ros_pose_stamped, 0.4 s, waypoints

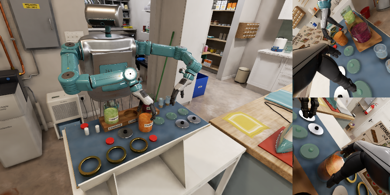R 527 22 1012, 0 0 -100, 94 34 0, 89, tips 16 -8 124, 21 98 126, 4 94 125. L 502 262 1025, 0 0 -100, -27 96 0, 96, tips 16 12 123, 21 -106 124, 4 -106 125. Base. Camera 1086 -331 1480, -74 46 -49, 51 86 4
right_pose: {position: {x: 0.5266, y: 0.0219, z: 1.0120}, orientation: {x: -0.573, y: -0.819, z: 0.001, w: 0.000}}
right_gripper: {position: 0.0892}
right_thumb: {thumb_x: 0.0156, thumb_y: -0.0084, thumb_z: 0.1242}
right_index: {index_x: 0.0212, index_y: 0.0978, index_z: 0.1257}
right_middle: {middle_x: 0.0040, middle_y: 0.0939, middle_z: 0.1253}
left_pose: {position: {x: 0.5022, y: 0.2619, z: 1.0249}, orientation: {x: 0.135, y: -0.991, z: 0.001, w: 0.002}}
left_gripper: {position: 0.0960}
left_thumb: {thumb_x: 0.0156, thumb_y: 0.0121, thumb_z: 0.1230}
left_index: {index_x: 0.0208, index_y: -0.1058, index_z: 0.1240}
left_middle: {middle_x: 0.0040, middle_y: -0.1063, middle_z: 0.1255}
base: {forward: 0.0000, left: 0.0000, turn_left: 0.000}

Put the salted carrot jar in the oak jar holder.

right_pose: {position: {x: 0.5266, y: 0.0221, z: 1.0170}, orientation: {x: -0.573, y: -0.819, z: 0.001, w: 0.000}}
right_gripper: {position: 0.0595}
right_thumb: {thumb_x: 0.0166, thumb_y: 0.0387, thumb_z: 0.1251}
right_index: {index_x: 0.0200, index_y: 0.0645, index_z: 0.1249}
right_middle: {middle_x: 0.0039, middle_y: 0.0781, middle_z: 0.1242}
left_pose: {position: {x: 0.5023, y: 0.2619, z: 1.0249}, orientation: {x: 0.135, y: -0.991, z: 0.000, w: 0.002}}
left_thumb: {thumb_x: 0.0157, thumb_y: 0.0122, thumb_z: 0.1236}
left_index: {index_x: 0.0207, index_y: -0.1061, index_z: 0.1246}
left_middle: {middle_x: 0.0041, middle_y: -0.1065, middle_z: 0.1254}
